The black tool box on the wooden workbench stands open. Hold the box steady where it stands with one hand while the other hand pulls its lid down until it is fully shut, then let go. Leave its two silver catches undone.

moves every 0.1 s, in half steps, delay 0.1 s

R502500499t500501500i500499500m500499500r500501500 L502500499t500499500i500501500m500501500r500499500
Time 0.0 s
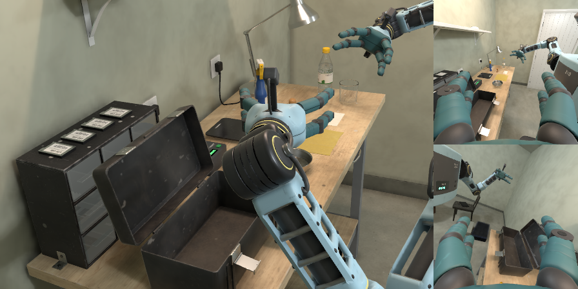C527 R585597560442507419424459550112t519434631i519566631m481566631r481434631e676566565 L518575433528507596596496472112t519566631i519434631m481434631r481566631e546633369

R497512497499504498500t500512500i500488500m500488500r500512500 L495506510497498505500t500488500i500512500m500512500r500488500
R490530495498508492500 L484514528494496513500
R479556492496514489500t500511500i500489500m500489500r500511500 L471524553488492521500t500489500i500511500m500511500r500489500
R470576491496520482500t500508499i500491499m500491499r500509499 L459534576482488529500t500489500i500511500m500511500r500489500
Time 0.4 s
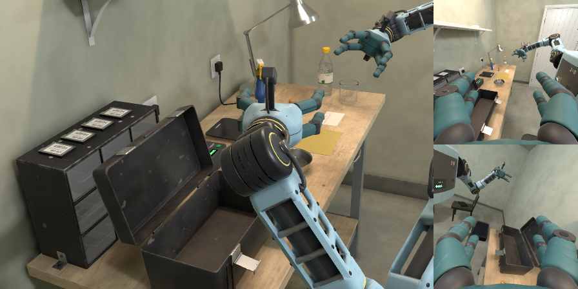C527 R583602560439508421425462554093t519446631i519555632m481555632r481445632e676567566 L515577438526512596596501474093t519554631i519445631m481445631r481555631e545632369

R463592489496524480500t500506501i500491501m500491501r500509501 L451542589478486535500t500489500i500511500m500511500r500489500
R463596489495526478500t500504500i500496500m500496500r500504500 L449546594476484537500t500489500i500511500m500511500r500489500
R462598487495526477500t500506500i500491500m500491500r500509500 L449546596476484537500t500489500i500511500m500511500r500489500
R464598486495526477500t500514499i500480499m500480499r500520499 L451546596478484536500t500489500i500511500m500511500r500489500
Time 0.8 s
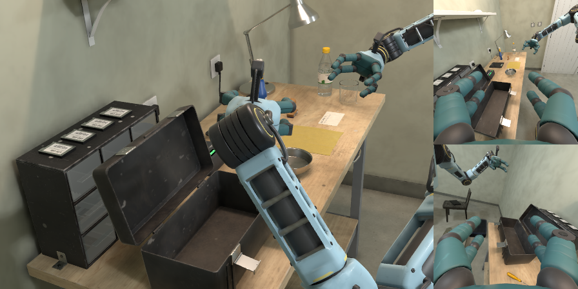C527 R576618558430513430429473565078t519453632i519547632m481547632r481453632e674571569 L506585454515529595596517479068t519541631i519457631m481457631r481543631e539625370

R462600487495526477500t500504500i500494500m500494500r500506500 L451546596478484536500t500489500i500511500m500511500r500489500
R462600487496526476500t500495499i500506499m500506499r500494499 L451546596479484538500t500495500i500510500m500510500r500490500
R462600487496526476500t500491500 L452546598479482538500t500496500i500505500m500505500r500495500
R463598489496528476500 L452546598479482538500i500502499m500502499r500498499
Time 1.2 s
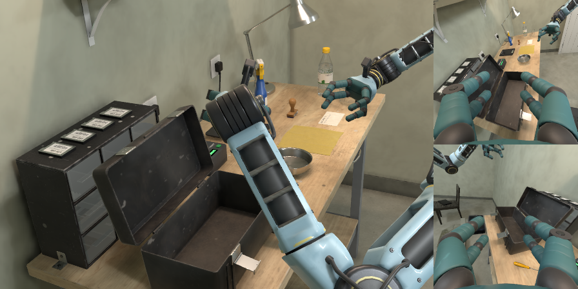C527 R569635556423521440436484576074t519454631i519544631m481544631r481456631e671579573 L497594471500543590592535484048t519532631i519468632m481468632r481532632e532621375

R462598487495528477500 L452546598479484538500t500493499i500507499m500507499r500493499
R462598487495528478500i500502500m500502500r500498500 L452544598477484539500t500499500i500502500m500502500r500498500
R460598488495526478500 L450544598477484539500i500501500m500501500r500499500
R460598488496526476500 L450544598477484539500
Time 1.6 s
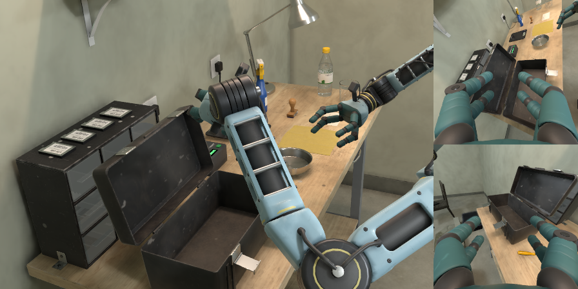C527 R562653554418529451447495585080t519452631i519548631m481548631r481452631e670593576 L488603488482553583584552485042t519529631i519471631m481471631r481529631e526619387

R460596488496528476500 L450546598479484538500
R458596488496528476500 L449546596479484538500
R458594486495528478500e463576497 L447546595479484538500e485496597
R455594485495528478500e447558505 L445544596477484539500e491494602
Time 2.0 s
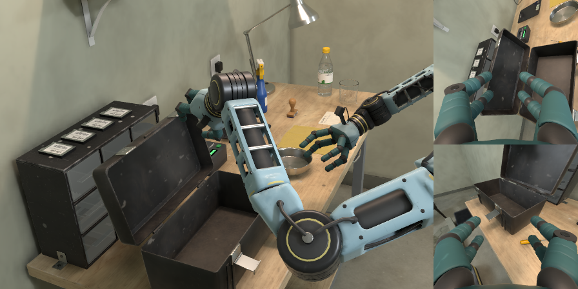C527 R554670553416539463461504592080t519452631i519548631m481548631r481452631e667611574 L478611505463557573572567484043t519530631i519470631m481470631r481530631e522618402

R457596484495526478500e435544508 L442546594477484539500
R457598484496526476500 L440546593477484539500
R462594485498520480500 L442542586478484536500
R464584486 L445536577481486533500
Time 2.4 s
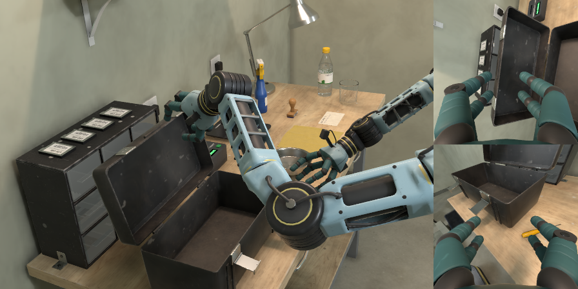C527 R546687551416548473476511596080t519452631i519548631m481548631r481452631e656619575 L467619521445557561558578479043t519530631i519470631m481470631r481530631e522615420

R471570488 L453530562485488530500
R476554491 L462522546487492525500e512476563
R485536492 L476514529491494518500e507476542
L487506513
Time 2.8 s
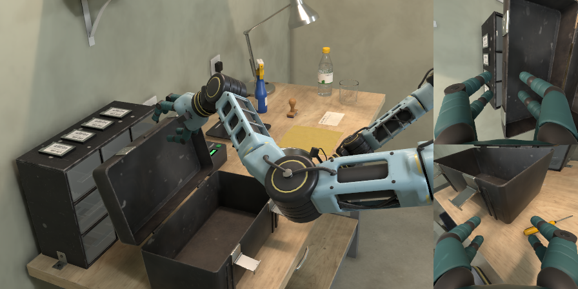C527 R542697550417550475478512597080t519452631i519548631m481548631r481452631e650627572 L459624530434553553548584474043t519530631i519470631m481470631r481530631e523611431

R498506494
hold
hold
hold
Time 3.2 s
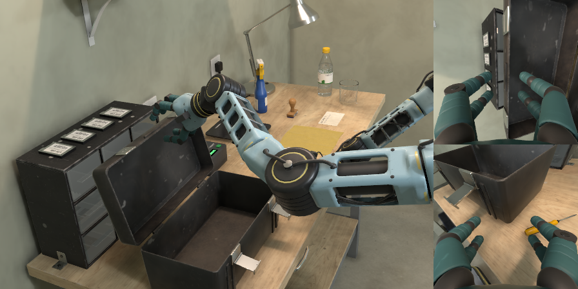C527 R541698550417550475478512597080t519452631i519548631m481548631r481452631e650628572 L458624531433553552546585474043t519530631i519470631m481470631r481530631e523610432

hold
hold
L503498495
R503496497
L502498493
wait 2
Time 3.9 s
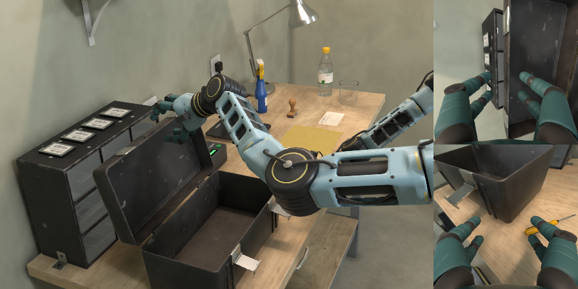C527 R541698550417550475478512597080t519452631i519548631m481548631r481452631e650627572 L458624531433552552546585474043t519530631i519470631m481470631r481530631e523610432

hold
R482498491 L487506504e502488514
R462496485 L472516511t500496500i500504500m500504500r500496500e504478526
R445496480 L458524520t500496499i500505499m500505499r500495499
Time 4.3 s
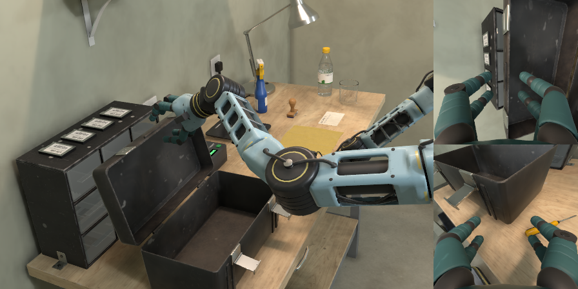C527 R539698549417550475478512597080t519452631i519548631m481548631r481452631e648628572 L456625532433553552546585474042t519529631i519471631m481471631r481529631e524609433

R441498479t500504500i500496500m500496500r500504500 L452532522t500495500i500504500m500504500r500496500
R448498483i500494500m500494500r500506500 L458530520t500495500i500505500m500505500r500495500
R462498485t500504500i500495500m500495500r500505500 L467524515t500490500i500510500m500510500r500490500
R478498490t500512500i500488500m500488500r500512500 L482516508t500488500i500511500m500511500r500489500
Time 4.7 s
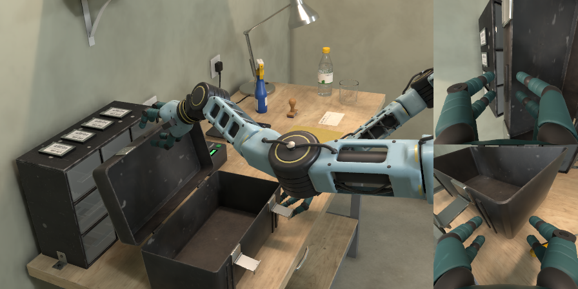C527 R529698546417550475478512597072t519455631i519544631m481544631r481456631e639629572 L448630536433553552547585474029t519522631i519477631m481477631r481523631e527606442

R489496491t500512500i500488500m500488500r500512500 L490510503t500494500
R496498495t500511500i500489500m500489500r500511500 Lt500496499i500505499m500505499r500495499
Rt500501500i500496500m500497500r500503500 Lt500497500i500503500m500503500r500497500
Rt500503499i500492499m500496499r500504499 Lt500497499i500503499m500503499r500497499
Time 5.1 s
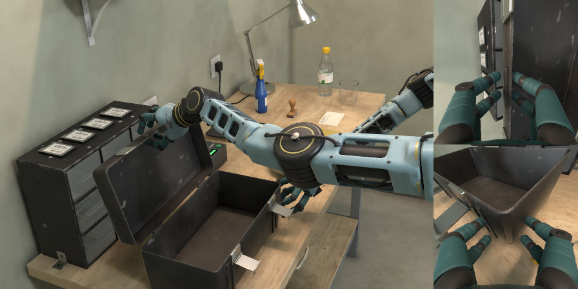C527 R528698545417550475478512597059t518463631i519538631m481533631r481467631e637629572 L447632537433552552546585474012t519514631i519485630m481485630r481515630e529605445

Lt500496498i500505498m500505498r500495498
Rt500508499i500488499m500493499r500507499 L501500496t500496498i500506498m500506498r500494498
Lt500495498r500494498
Lt500496499r500496499
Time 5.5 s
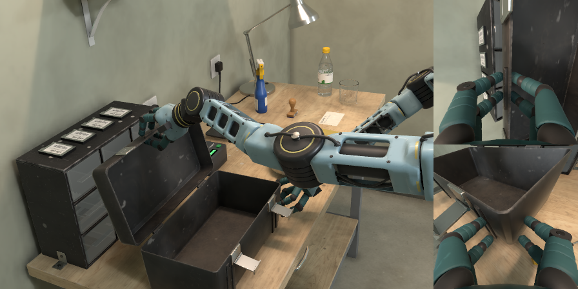C527 R528698546417550475478512597057t518464631i519536631m481528630r481472630e637629572 L447632537433553552546585474005t519511630i519491629m481491629r481511629e529605445

L503498495i500502499m500502499
Li500503499r500497499
hold
Lm500501500
Lt500497499
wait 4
L504496492
hold
hold
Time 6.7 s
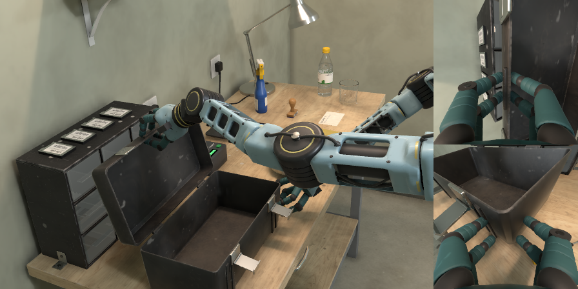C527 R528698546417550475478512597055t518464631i519536631m481526630r481474630e637629572 L447632537433553552546585474004t519511630i519491629m481492629r481510629e529605445

hold
hold
L515492489t500492497i500510496m500508496r500490496
L528490483501498502500t500486494i500519491m500517491r500481491e480504464
L542486474t500484492i500521488m500520488r500477488
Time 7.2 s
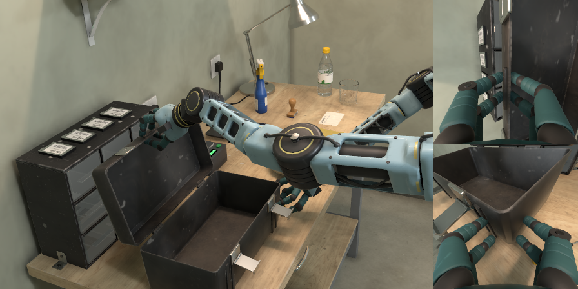C527 R528698546417550475478512597055t518464631i519536631m481526630r481474630e637629572 L448632536432553552546585474002t519510630i519492629m481493628r481510629e527606442

L553484468499496503500t500486493i500517490m500516491r500481490
L567486461499496503500t500490495i500511494m500511494r500486493
L580490455499494504500t500493497i500506497m500507497r500491496
L589496450499494504500t500497499i500502499m500503499r500497499
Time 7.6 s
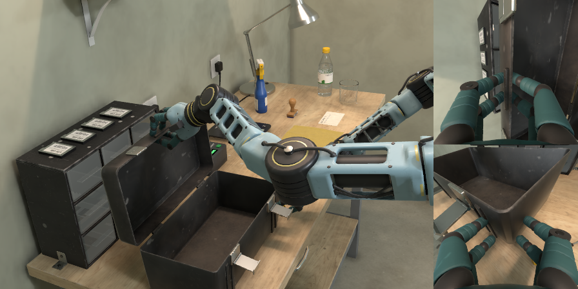C527 R528698546417550475478512597055t518465631i519536631m481526630r481474630e637629572 L457630531430551550545586475000t518510630i519495628m481494628r481509629e522608430

L593504449499492503500t500501500i500498501m500499500r500501500
L593512449499492503500t500502500i500497501m500498500r500502500
L589518450496492501500t500499499i500499501m500500499r500499499e492504456
L585526451496494501500t500500499i500497500m500499500r500500499e495502464
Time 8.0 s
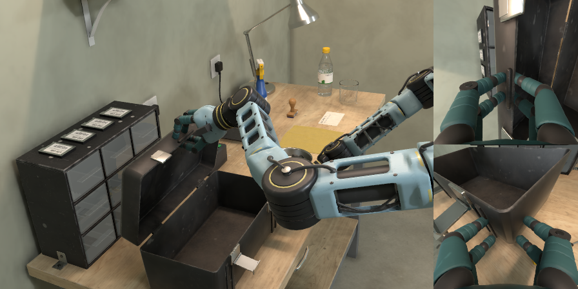C527 R528698546417550475478512597054t518465631i519536631m481526630r481474630e637629572 L472631523426549547543587477005t518514631i519493628m481491628r481513631e521611420

L582528455496494499500t500500499i500496500m500498500r500500498e495496472
L577530458496492499500t500499498m500498500e493484479
L567530461t500502499i500491501m500494501r500502498e492472488
L555522468t500510499i500482502m500483502r500510499e494476494
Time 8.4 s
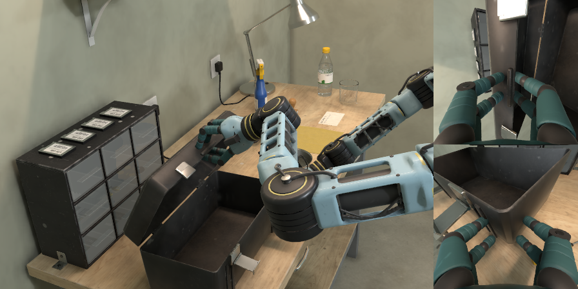C527 R528698546417550475478512597054t518465631i519535631m481526630r481474630e637629572 L485636516424549543543587476012t518518631i519489628m481489628r481518631e519609416

L543516471t500508500i500488502m500489502r500508500e498490492
L532518477497498497500t500517501i500481502m500481502r500519501
L529524480496498495500t500506501i500492501m500492501r500511500
Ri499490499 L527538481496498493500t500516500i500484500m500483500r500521499
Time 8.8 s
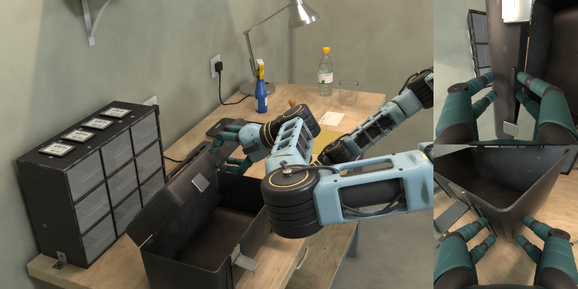C527 R528698546417550475478512597052t518466631i519535631m481526630r481474630e637629572 L493639512424550541544587476042t518531631i519472631m481473631r481531631e519608414

Ri499490499 L528552483496500493500t500513500i500488500m500488500r500518499
Ri499491499 L524564484496500493500t500513499r500508500e502510499
Ri499491499 L522570484496500493500t500508499i500493500m500493500e501504504
Ri499491499 L518572486497500490500t500505499i500495500m500495500r500498501
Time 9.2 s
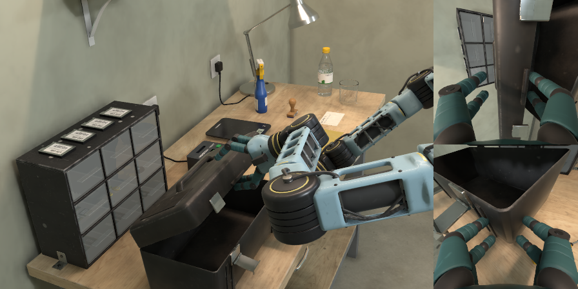C527 R528698546417550475478512597052t518466631i519534631m481526630r481474630e637629572 L497648509426554540547584474071t518547631i519459631m481460631r481547630e519611414

Ri499491499 L519570488497500490500t500507500i500493500m500492500r500501501
Ri499491499 L517564488495500491500t500501501i500494500r500501501
Ri499491499 L515556489496500493500t500500501i500494500m500493500r500502501
Ri499491499 L517542488496500493500m500496500
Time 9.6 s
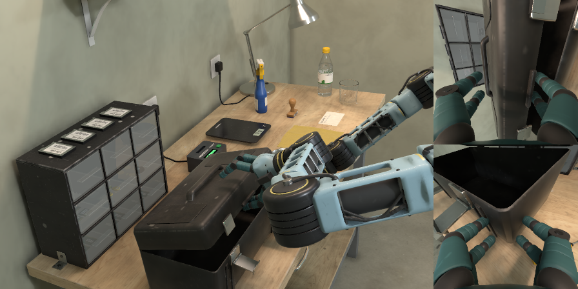C527 R528698546417550475478512597052t518466631i519534631m481526630r481474630e637629572 L500660508429559538552581472083t518552631i519453631m481453631r481551631e520614414

Ri499491499 L521532487r500499501e502506499
Ri498491499 L525524486499500496500t500498500e499494503
Ri498491499 L526520483i500499500r500497500e496484506
Ri498491499 L529520480499500498500r500497500e494478508
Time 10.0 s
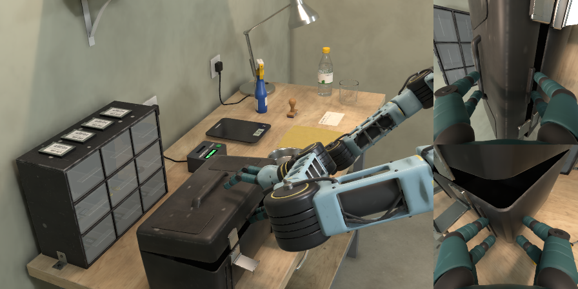C527 R528698546417550475478512597052t518466631i519534631m481526630r481474630e637629572 L504666506430561538553579471086t518552631i519450631m481450631r481553631e520614414

Ri498491498 L529524480e495478510
Ri498491498 L520540485e496476520
Ri498491499 L510550491r500501500e498474532
Ri498492499 L503542495e498480528
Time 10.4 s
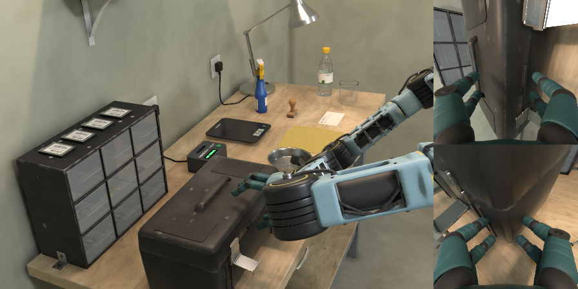C527 R528698546417550475478512597051t518466631i519534631m481526630r481474630e637629572 L508672504430561538554579471084t518550631i519450631m481450631r481550631e520610417

Ri498492499
Ri498492499
Ri498492499
Ri498492499
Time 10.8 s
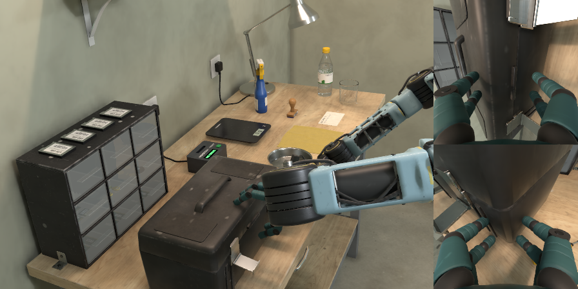C527 R528698546417550475478512597051t518467631i519534631m481526630r481474630e637629572 L508676504430561537554579471085t518550631i519449631m481449631r481551631e520608419

Ri498492499 L499500498
R508498498t500502500i499496500 L503490495t500512500i500488500m500488500r500511500
R522496503t500501500i500501500 L512472492499500498500t500512501i500483500m500483500r500515500
R542492512501500497500t500497500i500502500m500502500r500498500 L517444488498500494500t500510501
R564486521503500491500t500494500i500506500m500506500r500494500 L519412488494500487500t500507500i500493500m500493500
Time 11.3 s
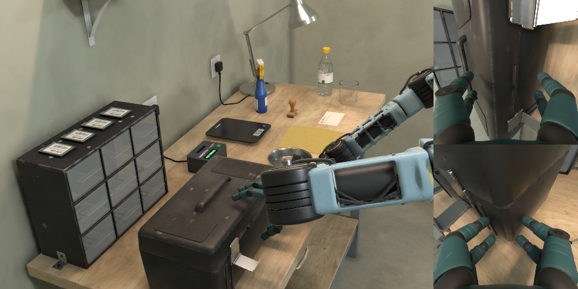C527 R531697546417550475478512597050t518467631i519534631m481526630r481474630e640628573 L509672503431562537555578470111t518562632i519435631m481435631r481564631e519606418

R576478526504500486500t500483500i500517500m500521501r500479501 L514390491489500480500i500499500m500499500
R579470531506500479500t500482500i500518500m500525501r500475501 L506378498486500477500i500501500
R580466533507500477500e524394534 L493374504486500477500
R579464537508500474500e516386529 L485374507486500477500
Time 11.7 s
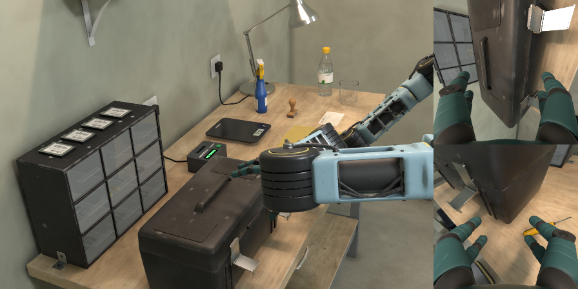C527 R544693551423559477479510597085t518449631i519550631m481548631r481452631e646614578 L511653502439572533564569465112t518566631i519434631m481434631r481566631e518595415

R574466535507500475500i500503500e511394520 L482382508489500478500
R564470528505500477500e506408513 L487398506489500480500
R549480520503500482500 L492424502493500485500
R528490510m500501500r500499500
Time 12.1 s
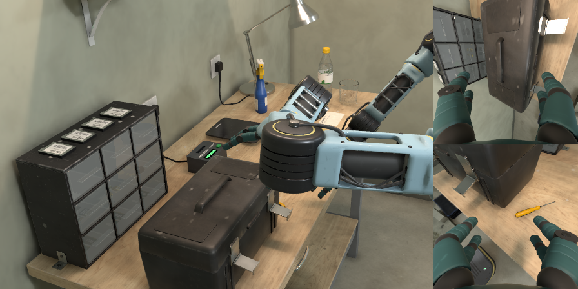C527 R555688557431569479481510598090t518447631i519553631m481552631r481448631e649599581 L508635503448581528571559461112t518566631i519434631m481434631r481566631e518586414

R512496505 L499482498
R502500499501500497500
hold
hold
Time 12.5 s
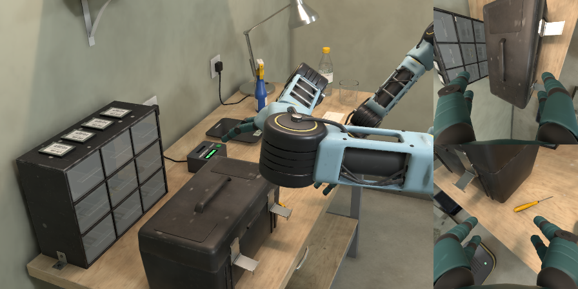C527 R556688558432571480481510598090t518447631i519553631m481553631r481447631e648596581 L508633504449582527572557461112t518566631i519434631m481434631r481566631e518585414

R501498497
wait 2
R501498497 L499500498
L497502499
hold
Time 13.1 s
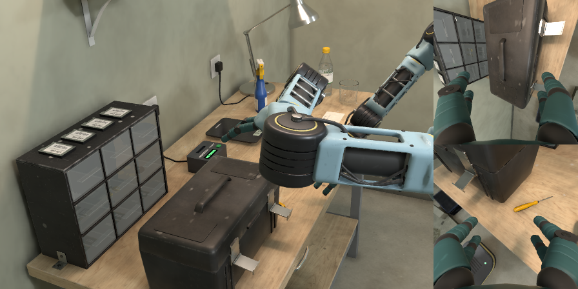C527 R556688558432571480481510598090t518447631i519553631m481553631r481447631e648596581 L508633504449582527572558461112t518566631i519434631m481434631r481566631e518585414

hold
hold
hold
hold
